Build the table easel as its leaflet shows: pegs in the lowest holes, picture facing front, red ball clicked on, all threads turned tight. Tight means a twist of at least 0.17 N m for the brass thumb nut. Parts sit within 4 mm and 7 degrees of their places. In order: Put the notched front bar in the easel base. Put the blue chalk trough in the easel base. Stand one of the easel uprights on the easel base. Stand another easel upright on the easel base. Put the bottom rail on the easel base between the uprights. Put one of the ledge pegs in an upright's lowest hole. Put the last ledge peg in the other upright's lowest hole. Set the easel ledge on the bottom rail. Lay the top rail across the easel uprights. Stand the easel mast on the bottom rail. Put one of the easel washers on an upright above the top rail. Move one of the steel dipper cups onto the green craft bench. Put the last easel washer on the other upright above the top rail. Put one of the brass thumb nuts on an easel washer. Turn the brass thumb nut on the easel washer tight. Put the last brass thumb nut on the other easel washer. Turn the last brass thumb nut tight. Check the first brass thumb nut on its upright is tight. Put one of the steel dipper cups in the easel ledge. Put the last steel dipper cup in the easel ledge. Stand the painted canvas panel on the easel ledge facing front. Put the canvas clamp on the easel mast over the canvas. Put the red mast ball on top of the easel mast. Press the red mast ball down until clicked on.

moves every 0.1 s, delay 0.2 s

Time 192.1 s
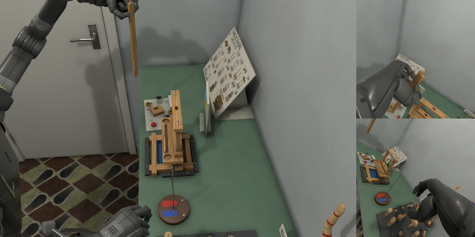C545 R474677334529590532560457567046t515516624i524577625m506577625r490540566l479539559e410681246 L461616492567558453439506421008t517469607i518439608m506455562r490457556l478458551e361647504

hold
hold
hold
hold
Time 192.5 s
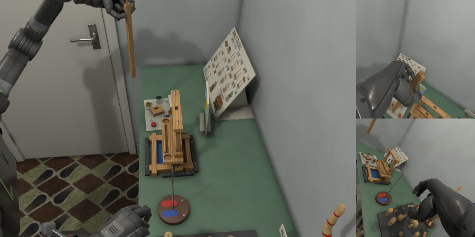C545 R474677335528591531560458568046t515516624i524577625m506577625r490540566l479539559e411680244 L460617494567557453440506420008t517469607i518439608m506455562r490457556l478458551e357648501

hold
hold
L501500501
hold
